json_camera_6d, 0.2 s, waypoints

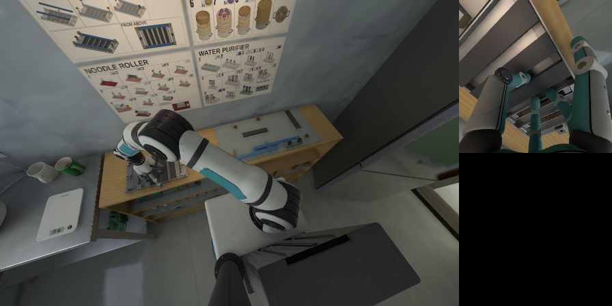R -425 111 865, 5 50 87, -95 28 -11, 39, tips 0 -28 147, 89 -29 145, 16 22 147, -16 21 147, -100 -32 140. Base. Camera 1631, 0 -51 -86
{"arm": {"position": [-0.425, 0.111, 0.865], "rotation": [0.298, 0.821, -0.487, -0.953, 0.283, -0.107], "gripper": 0.039, "thumb": [0.000, -0.028, 0.147], "index": [0.089, -0.029, 0.145], "middle": [0.016, 0.022, 0.147], "ring": [-0.016, 0.021, 0.147], "little": [-0.100, -0.032, 0.140]}, "base": [0.000, 0.000, 0.000]}

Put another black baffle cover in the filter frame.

{"arm": {"position": [-0.424, 0.099, 0.848], "rotation": [0.306, 0.817, -0.489, -0.951, 0.281, -0.127], "gripper": 0.040, "thumb": [0.000, -0.030, 0.147], "index": [0.091, -0.030, 0.144], "middle": [0.017, 0.022, 0.147], "ring": [-0.016, 0.022, 0.147], "little": [-0.101, -0.032, 0.139]}, "base": [0.000, 0.000, 0.000]}
